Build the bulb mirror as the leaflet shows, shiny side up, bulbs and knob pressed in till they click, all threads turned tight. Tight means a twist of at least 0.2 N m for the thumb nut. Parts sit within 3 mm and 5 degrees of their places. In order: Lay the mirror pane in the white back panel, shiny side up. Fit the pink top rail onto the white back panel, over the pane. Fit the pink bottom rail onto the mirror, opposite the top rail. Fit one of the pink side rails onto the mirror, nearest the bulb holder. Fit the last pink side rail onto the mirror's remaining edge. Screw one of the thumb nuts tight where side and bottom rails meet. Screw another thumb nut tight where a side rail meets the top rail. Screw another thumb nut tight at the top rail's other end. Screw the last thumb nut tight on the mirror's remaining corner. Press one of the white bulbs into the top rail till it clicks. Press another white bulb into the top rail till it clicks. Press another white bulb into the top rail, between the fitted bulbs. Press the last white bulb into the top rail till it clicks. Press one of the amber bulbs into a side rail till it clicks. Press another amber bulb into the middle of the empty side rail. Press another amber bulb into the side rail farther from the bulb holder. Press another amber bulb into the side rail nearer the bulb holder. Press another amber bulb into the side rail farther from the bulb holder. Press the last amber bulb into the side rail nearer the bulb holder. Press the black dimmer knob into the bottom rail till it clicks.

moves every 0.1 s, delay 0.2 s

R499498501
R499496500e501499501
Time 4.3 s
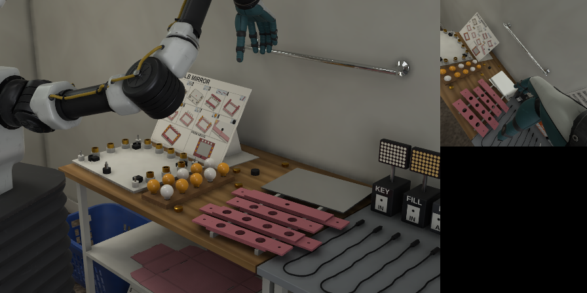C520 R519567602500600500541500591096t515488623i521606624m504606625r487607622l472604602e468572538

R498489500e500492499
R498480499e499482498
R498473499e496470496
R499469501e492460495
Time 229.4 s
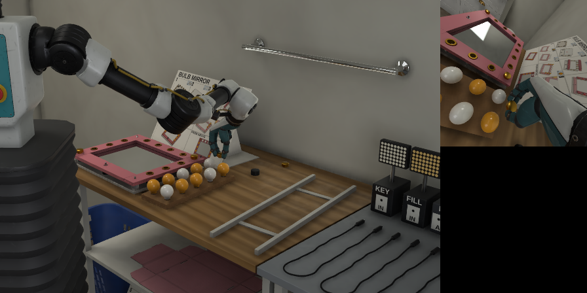C520 R502675721500600500438500579019t515528624i524561625m506563625r490543556l478542551e472614641

B505504509
B513510524
B523518540
B530524554
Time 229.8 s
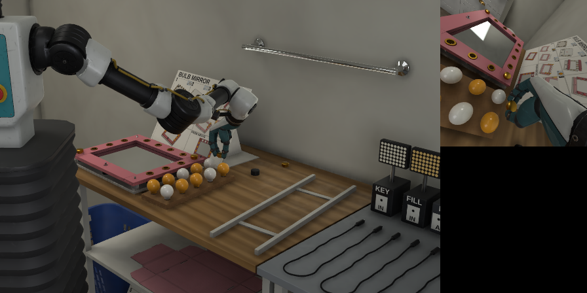C520 R499675724500600500437500578019t515528624i524561625m506564625r490543556l478542551e470614646

B536529564
B538531569
B538532570
B535529565
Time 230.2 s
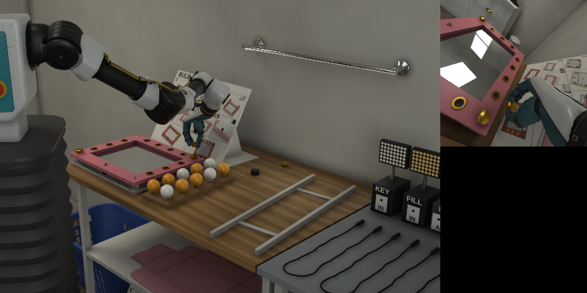C520 R474675754500600500427500569019t515528624i524561625m506564625r490543556l478542551e457614670

B530525555
B523519542
R502498496 B514511526
hold
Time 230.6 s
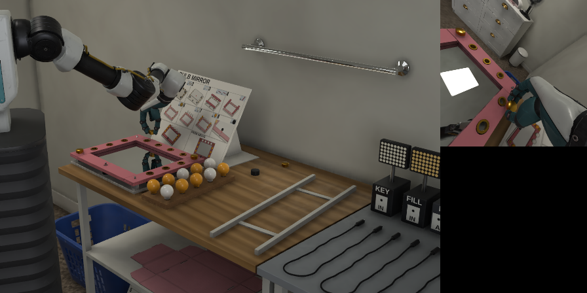C520 R433675787501600499416501554019t515528624i524561625m506564625r490543556l478542551e434614700

hold
hold
hold
hold
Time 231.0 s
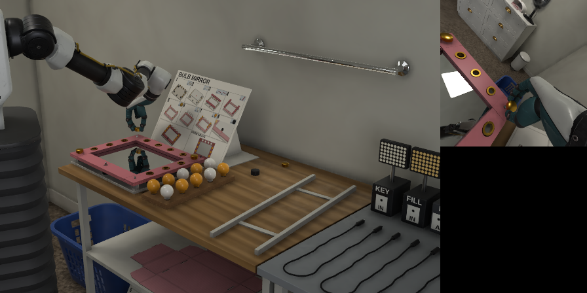C520 R424675793500600500413501550019t515528624i524561625m506564625r490543556l478542551e427614707

hold
hold
R500498498i499495499m500495498
hold
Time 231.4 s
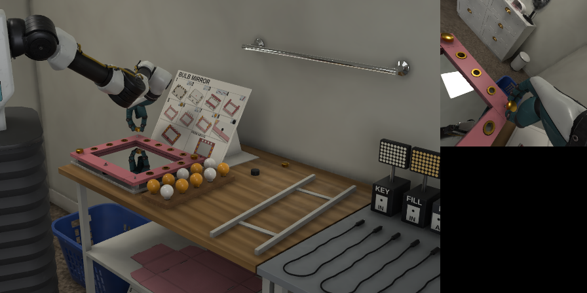C520 R423675793500600500413501550019t515528624i524561625m506564625r490543556l478542551e427614707

hold
hold
R496500499
R494501498501499500500
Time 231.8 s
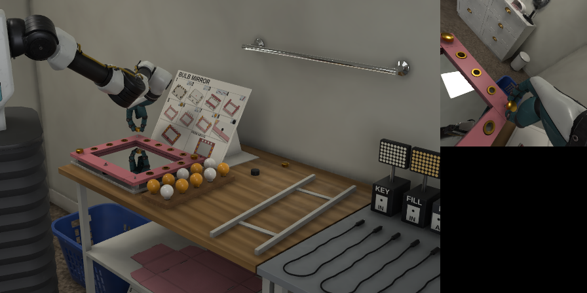C520 R424675793500600500413500550019t515528624i524561626m506564625r490543556l478542551e427614707

R495501498
hold
R499498499
hold
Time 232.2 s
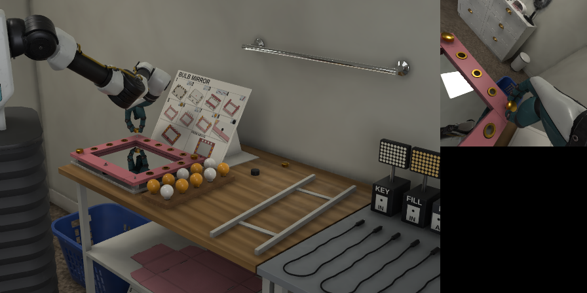C520 R422676793500600500413500549019t515528624i524561626m506564625r490543556l478542551e427615707

hold
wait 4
R499503499
R499508499
R499508498
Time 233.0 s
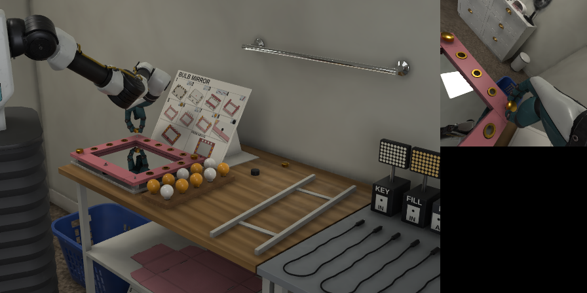C520 R422676793500600500413500549019t515528624i524561626m506564625r490543556l478542551e426615707

hold
R500499499500500500500
R499498500
R498499500
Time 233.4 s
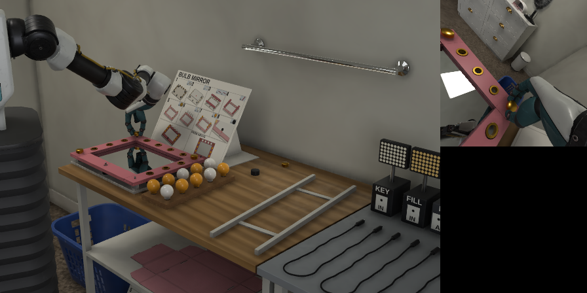C520 R422679793500600500413500549019t515528624i524561626m506564625r490543556l478542551e425616708

R497499499
R499499497
hold
R500499498
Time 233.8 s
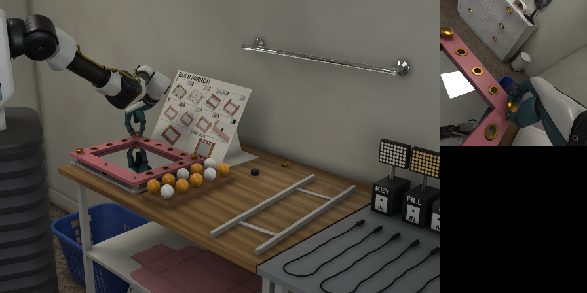C520 R422679793500600500413500549019t515528624i524561626m506564625r490543556l478542551e424616708

R500499498500503500500
R500499499500517499500
R500499498500531499500
R500499498500539500500
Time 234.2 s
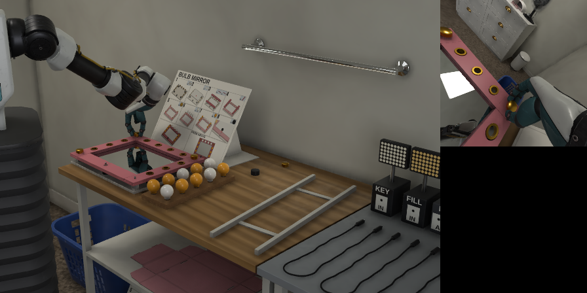C520 R422680794500600500417500556019t515528624i524561626m507564625r490543556l478542551e426617706

R499499498500540500500t502511497m499493497
R499499499500539500500t503512497i498494498m499492497
R499499499500539500500i498493498
R499498499501537500500
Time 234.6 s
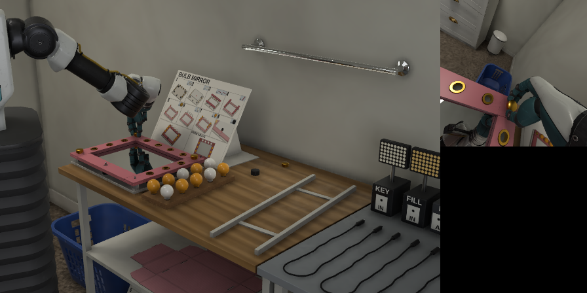C520 R422680793501600499451501587019t515529624i525561626m506564625r490543556l478542551e432619695

R499496499501524499500
R499494499
hold
hold
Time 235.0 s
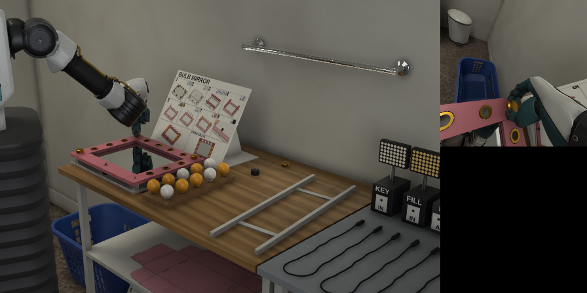C520 R422680794500600500490500599019t516529624i524562626m506565625r490543556l478542551e430624689

R500496498500500500500t501509498i499494498m500493497
Rt500503499i500498499m500498499
R501497498t500499500i500501500m500501500
R502498498t500497500i500503500m500503500
R510498499t500495500i499505500m500505500
